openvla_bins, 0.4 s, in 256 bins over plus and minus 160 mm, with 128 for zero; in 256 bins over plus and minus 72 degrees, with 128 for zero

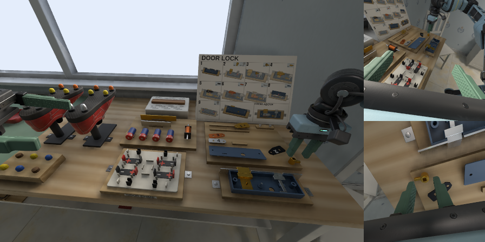R 353 96 431, 0 81 58, -99 -9 13, 33. L -238 -1 255, 94 8 33, 23 57 -79, 110. Base. Camera 399, 0 -81 -59

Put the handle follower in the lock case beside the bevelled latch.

128 134 133 128 127 128 65 128 128 128 128 128 128 255 128 128 128
